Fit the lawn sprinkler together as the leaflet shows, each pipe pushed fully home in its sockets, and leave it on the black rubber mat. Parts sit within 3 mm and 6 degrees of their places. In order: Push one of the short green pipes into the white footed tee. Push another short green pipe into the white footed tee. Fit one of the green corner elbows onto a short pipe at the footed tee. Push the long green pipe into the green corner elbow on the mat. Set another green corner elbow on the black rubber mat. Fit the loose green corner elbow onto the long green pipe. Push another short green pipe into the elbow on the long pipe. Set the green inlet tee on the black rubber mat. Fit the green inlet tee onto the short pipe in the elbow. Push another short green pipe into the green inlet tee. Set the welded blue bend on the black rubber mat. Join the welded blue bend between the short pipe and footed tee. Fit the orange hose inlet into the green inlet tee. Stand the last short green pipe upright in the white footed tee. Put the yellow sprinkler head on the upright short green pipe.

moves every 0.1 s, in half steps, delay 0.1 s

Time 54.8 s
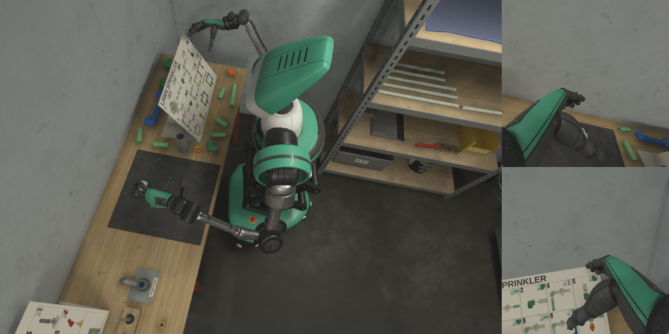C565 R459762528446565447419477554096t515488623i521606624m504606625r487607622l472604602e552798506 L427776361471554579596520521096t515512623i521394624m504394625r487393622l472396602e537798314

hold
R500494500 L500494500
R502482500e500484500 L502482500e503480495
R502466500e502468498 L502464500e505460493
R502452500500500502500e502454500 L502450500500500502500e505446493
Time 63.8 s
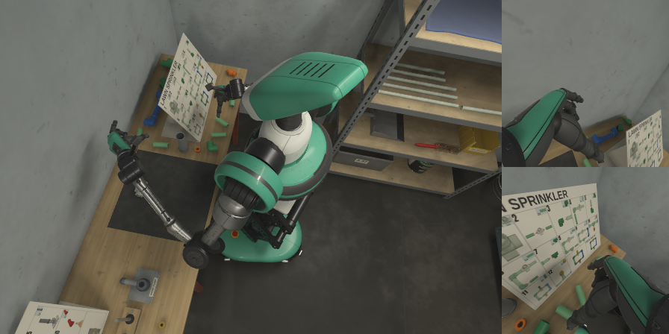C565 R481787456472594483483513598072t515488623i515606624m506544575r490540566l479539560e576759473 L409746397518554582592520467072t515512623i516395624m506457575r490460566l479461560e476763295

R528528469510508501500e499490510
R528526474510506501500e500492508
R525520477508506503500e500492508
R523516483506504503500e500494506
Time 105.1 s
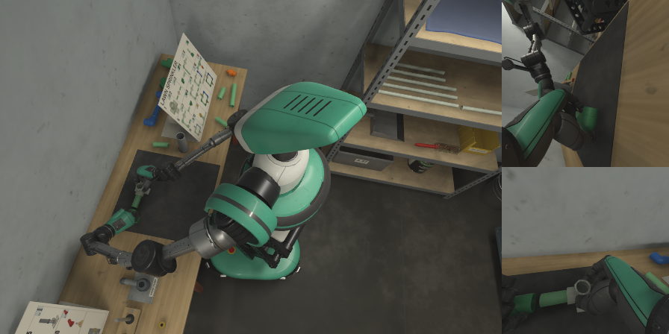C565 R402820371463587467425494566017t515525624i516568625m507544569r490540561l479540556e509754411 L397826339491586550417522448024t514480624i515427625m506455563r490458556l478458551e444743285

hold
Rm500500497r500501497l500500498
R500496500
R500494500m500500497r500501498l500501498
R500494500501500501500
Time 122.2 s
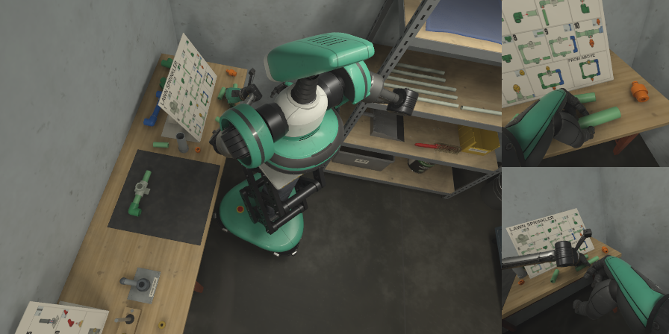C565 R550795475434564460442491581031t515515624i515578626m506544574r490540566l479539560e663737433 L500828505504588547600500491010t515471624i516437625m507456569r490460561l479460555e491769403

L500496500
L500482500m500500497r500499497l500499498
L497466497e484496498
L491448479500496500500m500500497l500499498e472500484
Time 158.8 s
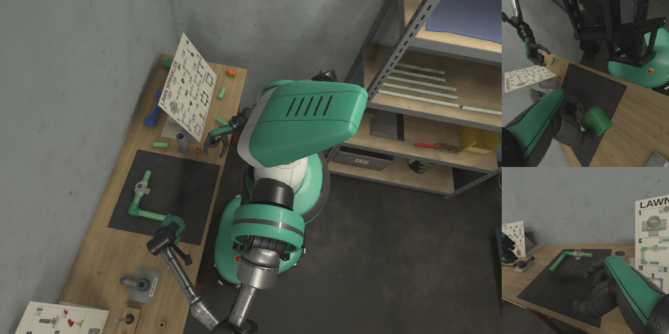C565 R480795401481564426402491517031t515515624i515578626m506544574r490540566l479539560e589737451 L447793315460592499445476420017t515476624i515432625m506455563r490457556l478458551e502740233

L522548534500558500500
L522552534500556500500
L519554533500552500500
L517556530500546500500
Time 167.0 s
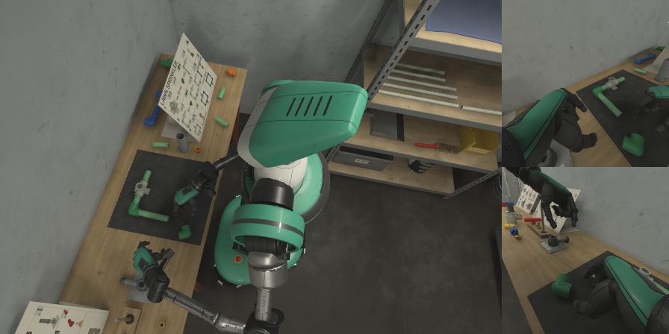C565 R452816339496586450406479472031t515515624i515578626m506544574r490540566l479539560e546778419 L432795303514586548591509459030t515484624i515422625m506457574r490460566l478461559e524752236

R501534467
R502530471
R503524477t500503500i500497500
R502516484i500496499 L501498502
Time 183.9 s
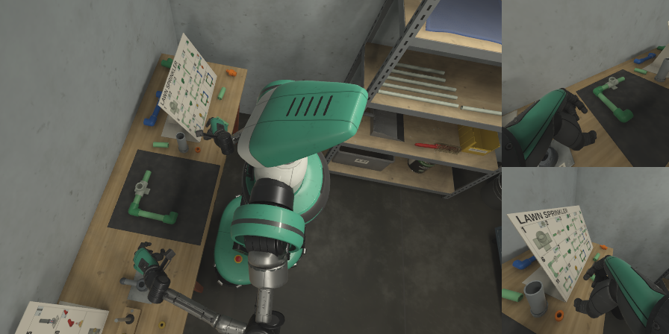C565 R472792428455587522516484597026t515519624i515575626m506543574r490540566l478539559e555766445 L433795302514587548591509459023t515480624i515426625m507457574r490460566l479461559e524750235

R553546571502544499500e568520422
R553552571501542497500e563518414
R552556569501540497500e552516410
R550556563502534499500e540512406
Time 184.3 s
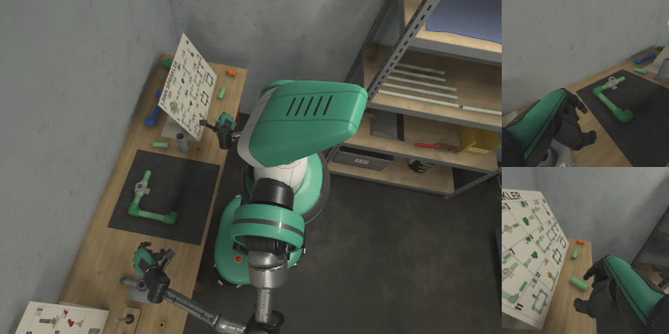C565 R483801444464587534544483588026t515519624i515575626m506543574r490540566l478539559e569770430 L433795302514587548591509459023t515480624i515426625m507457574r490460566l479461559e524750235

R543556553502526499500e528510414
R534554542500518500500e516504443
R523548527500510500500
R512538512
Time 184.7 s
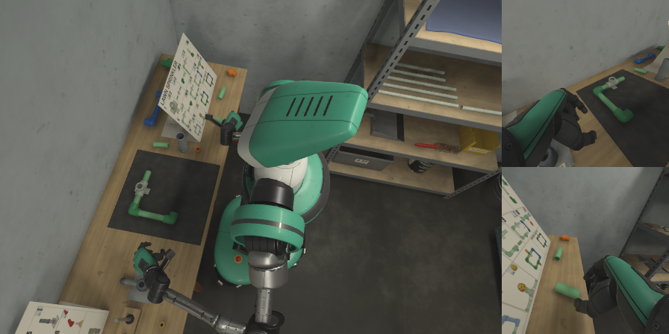C565 R491812454471587540558483579026t515519624i515575626m506543574r490540566l478539559e575772414 L433795302514587548591509459023t515480624i515426625m507457574r490460566l479461559e524750235

R503526503
hold
hold
hold
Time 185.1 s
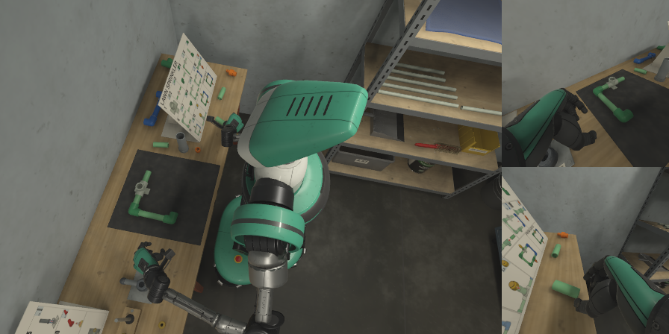C565 R492817455471587540559483579026t515519624i515575626m506543574r490540566l478539559e576772413 L433795302514587548591509459023t515480624i515426625m507457574r490460566l479461559e524750235

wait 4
R494514511
R486530523499500498500
R481538530
R478536529
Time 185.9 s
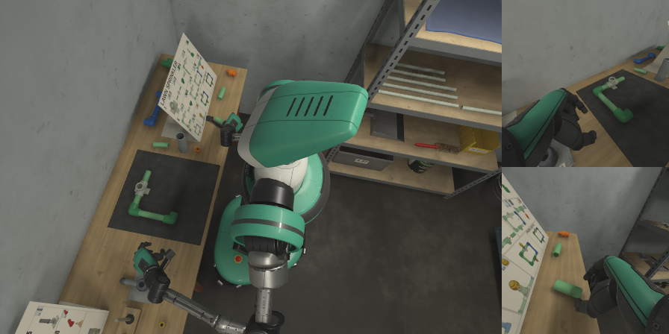C565 R491820457472587540559483579026t515519624i515575626m506543574r490540566l478539559e574772413 L433795302514587548591509459023t515480624i515426625m507457574r490460566l479461559e524750235

R482532523
R486524517t500503500i500497500
R490514511
R494508507t500507499i500492499m500500498r500500498l501501499
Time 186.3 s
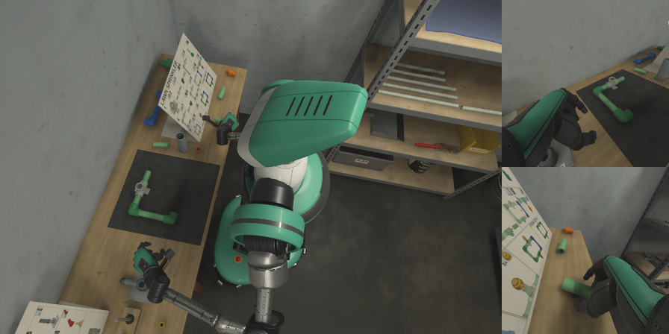C565 R487827462472587540559483579025t515519624i515574626m506543574r490540566l478539559e569774415 L433795302514587548591509459023t515480624i515426625m507457574r490460566l479461559e524750235

Rt500503500i500496500m500501500r500500501l500500501
R501504502502502499500t500503500i500495500m500500501r500500501l500500501
Rt499502500i500496500
Rt499503500i500495500
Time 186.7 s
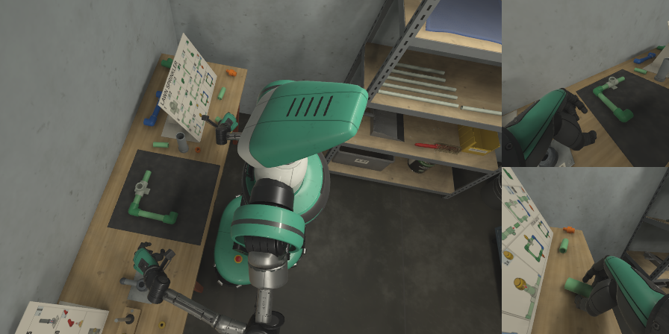C565 R486828463472587540559483579017t516524624i515568625m506544574r490540566l478539560e567775415 L433795302514587548591509459023t515480624i515426625m507457574r490460566l479461559e524750235

Rt499503500i500495500
Rt499503500i500495500
Rt499500500i500498500
Rt499505499i501495498m500500499r500500499l501500499
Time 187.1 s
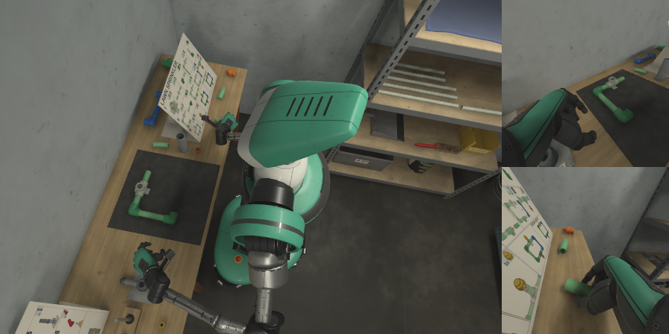C565 R486828463472587541559482579013t516526624i515563626m506543574r490540566l478539560e567775415 L433795302514587548591509459023t515480624i515426625m507457574r490460566l479461559e524750235

Rt500510498i502490497m500500497r500500497l501500497
Rt500513497i502488496
Rm500500497r500500497l501500497
Rt500513497m500500497r500500497
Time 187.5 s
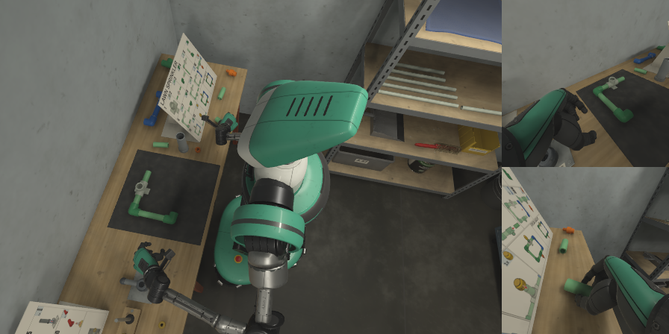C565 R486828463472587541559482579011t516527624i516561625m506543572r490540563l479539557e567775415 L433795302514587548591509459023t515480624i515426625m507457574r490460566l479461559e524750235

Rm500500497r500500497l501500498
Rm500500497r500500497l500500498
R500500500
R500486500m500500497r500501497l500501498e504498509
R498470496499498498500t500511497i501491497m500500497l500501498
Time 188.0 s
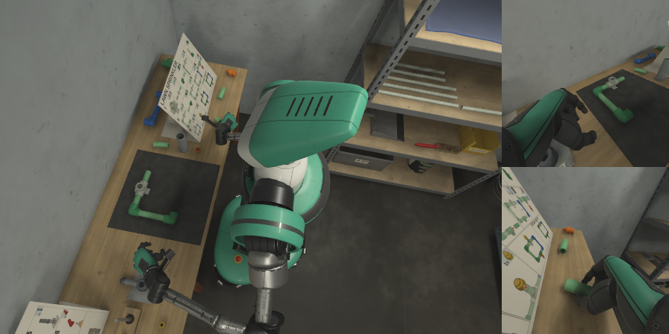C565 R486828463472587541559482578011t516527624i516561625m507543568r490540560l479539554e567775415 L433795302514587548591509459023t515480624i515426625m507457574r490460566l479461559e524750235

R494456481500492500500t500507499i500495499m500500497r500501498
R485452461500484500500t500506499i500496499m500501498r500502499l500501499
R475462437500474500500m500501500l500501500
R467476420500464500500i501494499r500501501e515492504
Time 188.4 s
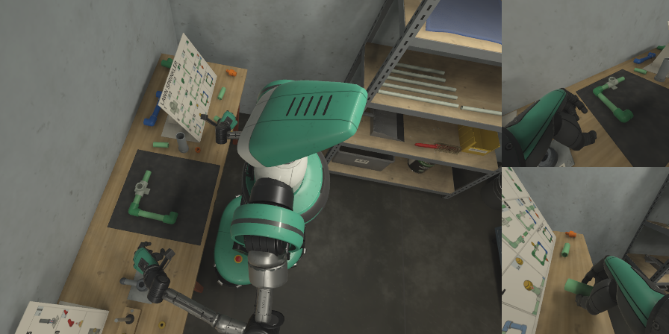C565 R484820459470587539555482582012t515527624i515563625m507544564r490541557l479540552e569774416 L433795302514587548591509459023t515480624i515426625m507457574r490460566l479461559e524750235

R464490413500458500500t501507498i501493498e516490511
R467496414500454500500t501508498i501491498r499500500e515490515
R469500420500452500500t501509498i501490497m500500499r499501499e515490520
R468500422498452501500t501511498i501489497r500501498l500501499e512490523
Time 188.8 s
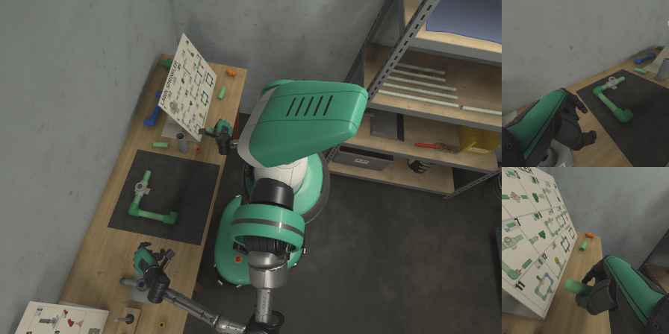C565 R477816441461587529529482594012t516527624i515562625m507544564r490542558l478541552e572772417 L433795302514587548591509459023t515480624i515426625m507457574r490460566l479461559e524750235

R467500425498450501500t502512497i502488496m500501499e509488526
R468500427498448501500t502513497e505488533
R471500428498448501500e502488534
R469500429498448501500e496490535
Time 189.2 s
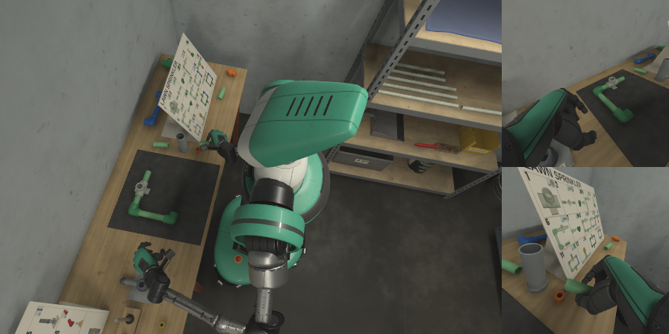C565 R470817424453587513494482598012t516527624i515562625m507545563r490543556l478542551e574770423 L433795302514587548591509459023t515480624i515426625m507457574r490460566l479461559e524750235

R467500429498448501500e490492537
R468500431498448501500e484494538
R467498429499448503500e478494536
R467498429500448500500
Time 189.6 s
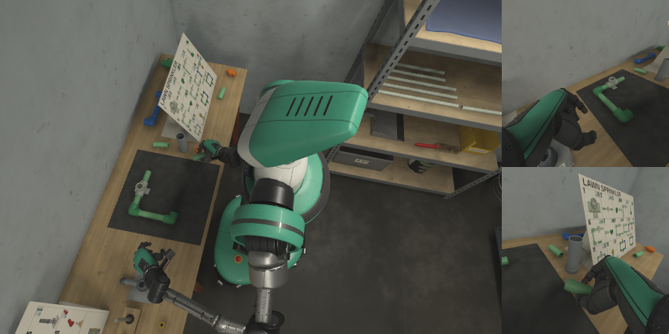C565 R463817408452587494458483589012t516527624i515562625m507545563r490543556l478542551e572769430 L433795302514587548591509459023t515480624i515426625m507457574r490460566l479461559e524750235

R466498428500448500500
R463500426498448501500
R463500425498450501500
R462500423498450501500e442506523
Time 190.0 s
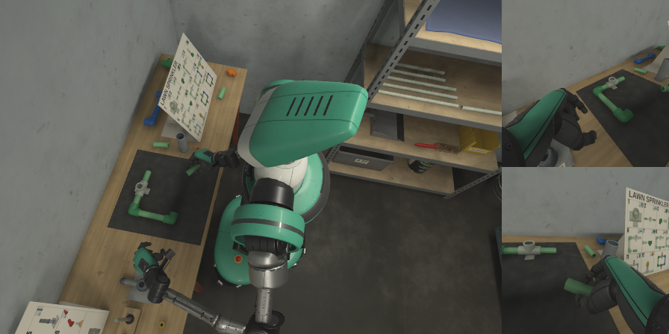C565 R457817392457587477428483567012t516527624i515562625m507545563r490543556l478542551e565769435 L433795302514587548591509459023t515480624i515426625m507457574r490460566l479461559e524750235

R460500419498452501500e434508518
R459502417500456500500e429510507
R460508419500460500500
R465514424499466498500
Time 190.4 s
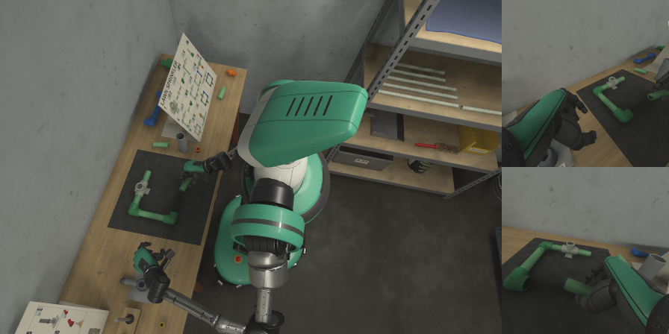C565 R449817374467587464410482540012t516527624i515562625m507545563r490543556l478542551e552771437 L433795302514587548591509459023t515480624i515426625m507457574r490460566l479461559e524750235

R470522437497476499500
R478528451498486501500
R488530468
R493524484500498500500
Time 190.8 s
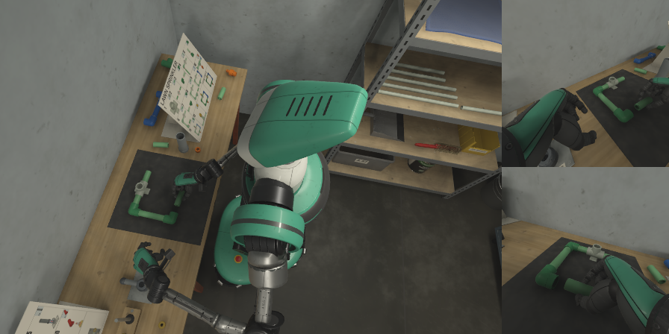C565 R444822360475587458404483522012t516527624i515562625m507545563r490543556l478542551e542774433 L433795302514587548591509459023t515480624i515426625m507457574r490460566l479461559e524750235

R497514493t500511497i501491497m500500499
Rt500507498i501495499
Rt500506499i501496499m500499501r500500501l501499501
Rm500499502r500499501
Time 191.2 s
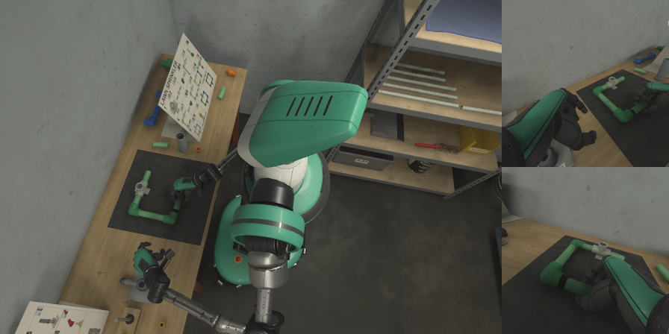C565 R443825358475587458404483521012t516527624i515562625m507545562r490543556l478542551e541775430 L433795302514587548591509459023t515480624i515426625m507457574r490460566l479461559e524750235

Rm500499503r500499501
Rr500499501l500500501
hold
hold
hold
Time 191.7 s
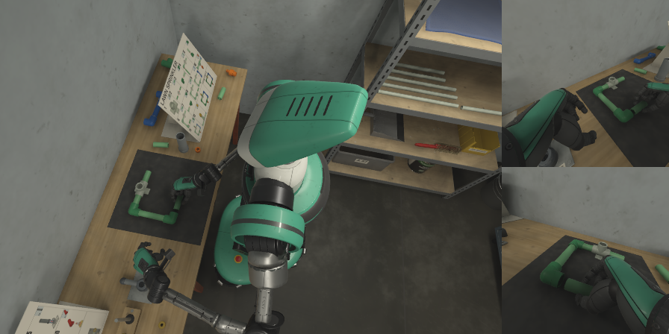C565 R443825358475587458404483521012t516527624i516563626m507544566r490542558l478541553e541775430 L433795302514587548591509459023t515480624i515426625m507457574r490460566l479461559e524750235

R498502495498502501500
R493502490496504502500
R494502487
R496500491
R498498490
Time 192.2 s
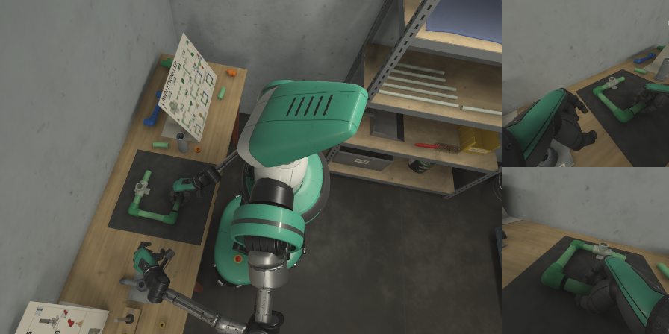C565 R442826356474586457404483523012t516527624i516563626m507544566r490542558l478541553e541776428 L433795302514587548591509459023t515480624i515426625m507457574r490460566l479461559e524750235

R498498490
R498500490
R499500492
hold
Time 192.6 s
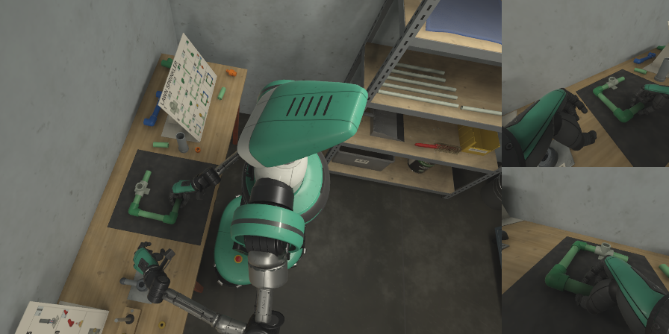C565 R441826354474586457404483523012t516527624i516563626m507544566r490542558l478541553e540776426 L433795302514587548591509459023t515480624i515426625m507457574r490460566l479461559e524750235

hold
hold
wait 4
R499498494
R497498488
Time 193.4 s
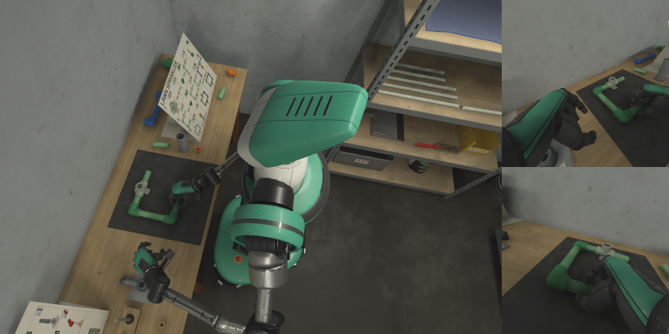C565 R441826354474586457404483523012t516527624i516563626m507544566r490542558l478541553e540776426 L433795302514587548591509459023t515480624i515426625m507457574r490460566l479461559e524750235

R496498486
R497500488e491502495
R499500492
hold
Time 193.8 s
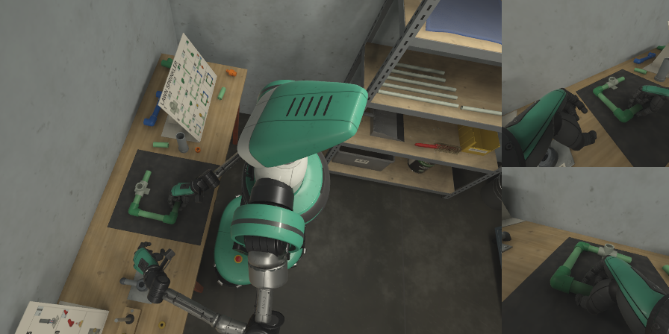C565 R441826351474586457404483523012t516527624i516563626m507544566r490542558l478541553e539777424 L433795302514587548591509459023t515480624i515426625m507457574r490460566l479461559e524750235

hold
hold
hold
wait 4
Rt501503499i500497499
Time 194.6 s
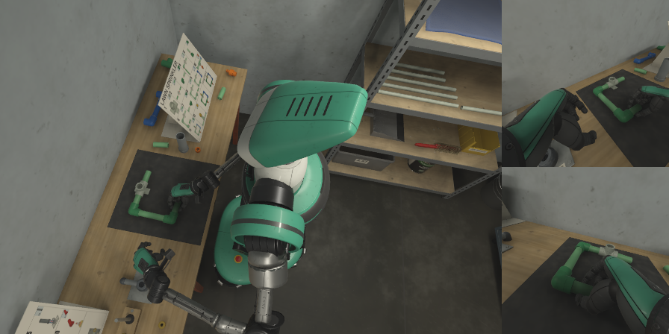C565 R440826351474586457404483523012t516527624i516563626m507544566r490542558l478541553e539777424 L433795302514587548591509459023t515480624i515426625m507457574r490460566l479461559e524750235

Rt499500500i500499500
Rt500499500i500501500
Rt500498500i500502500
Rt500498500i500502500
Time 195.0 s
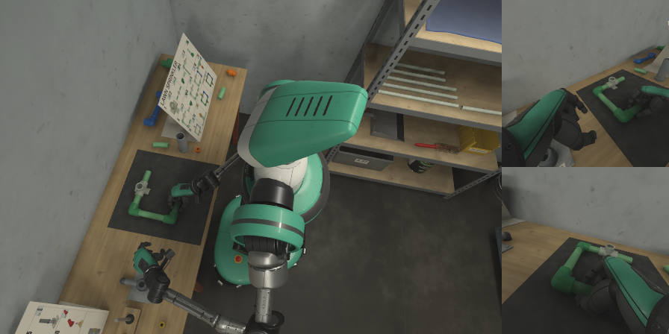C565 R440826351474586457404483523014t516526625i516564626m507544566r490542558l478541553e539777424 L433795302514587548591509459023t515480624i515426625m507457574r490460566l479461559e524750235

Rt500497500i500503500
Rt500496500i500506500m500499503r500500502l500500502
Rt500498500m500499505l500500503
Rm499500506r500497504l501498505
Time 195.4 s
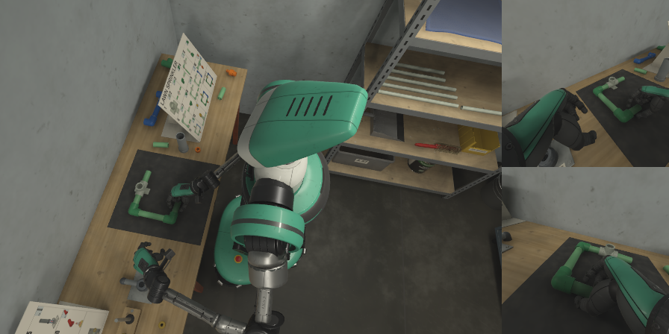C565 R440826351474586457404483523019t515522625i516569626m507543568r490542559l478541554e539777424 L433795302514587548591509459023t515480624i515426625m507457574r490460566l479461559e524750235

Rm499501505r500498504l501498503
R502494505t500498500i500503500l500500502 L500492500
R506484513m500500502r500500502l500500502 L500482500
R511468526r500500502 L500466500
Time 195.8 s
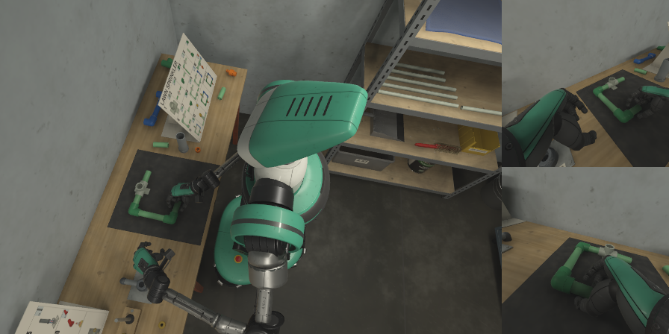C565 R441825351474586457404483523023t515521625i516573626m506544573r490540564l478540558e539777424 L432794302514587548591509459023t515480624i515426625m507457574r490460566l479461559e524750235

R514454537499498498500 L501448502
R514436546499492498500r500501501 L499440503501500497500
R511418554498488496500e489458585 L499444503
R510406557498484496500e480446594 L499454503
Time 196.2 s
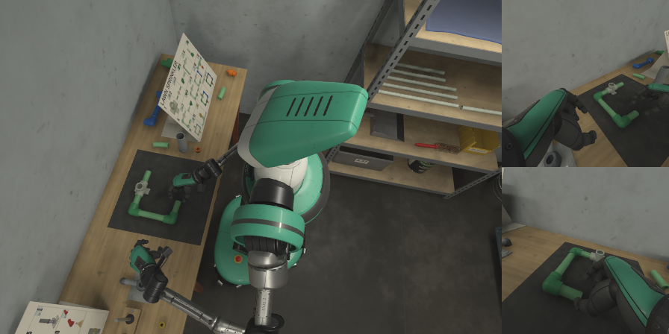C565 R444814359476586456403483520024t515520625i516574626m506543574r490540565l479539559e541773433 L432783302514586548591508459023t515480624i515426625m507457574r490460566l479461559e523747233

R506400554498482495500e477436591 L501466502500502500500
R505398550498480495500e473430584 L500480500
R501398548499480494500e473424577
R499398548499480494500e477420571
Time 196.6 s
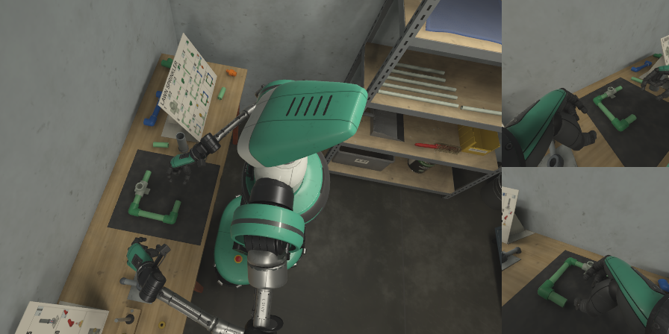C565 R445793370484586452401487508024t515520625i516574626m506543574r490540566l479539559e536761452 L432777303515586548591508458023t515480624i515426625m507457574r490460566l479461559e522745231

R499396548498482495500e482414564
R499400548498484495500
R500406546498486496500
R500418539499488498500
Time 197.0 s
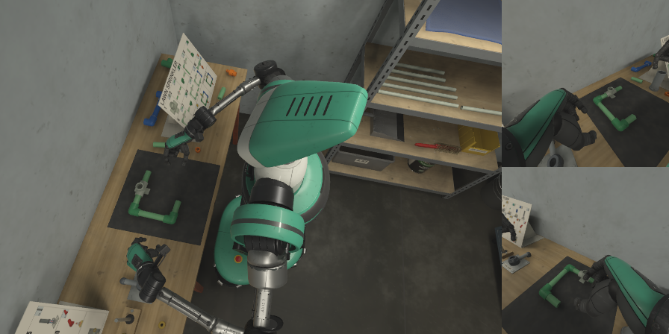C565 R446772380494586450401490496024t515520625i516574626m506543574r490540566l479539559e533744465 L432777303515586548590508458023t515480624i515426625m507457574r490460566l479461559e522745231

R500432530
R501448522499496498500
R500464515
R500480511
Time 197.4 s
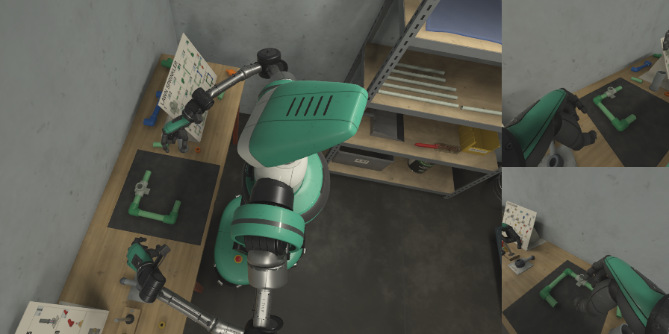C565 R446759386497586450401491491024t515520625i516574626m506543574r490540566l479539559e533733471 L432777303515586548590508458023t515480624i515426625m507457574r490460566l479461559e522745231

R500492504
hold
hold
hold
B500498500
